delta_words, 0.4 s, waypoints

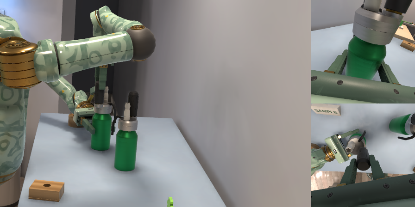R -149 369 1624, 1 100 0, 41 0 -91, 30. L -134 528 1642, 53 19 -83, -84 0 -54, 65. Base. Camera 1457, 2 25 97, 100 -9 0

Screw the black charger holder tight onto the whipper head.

R right 2 down 2 tipaway 1 cw 52 tipleft 1 close 8 L right 1 up 1 near 1 ccw 4 close 10 B500500500
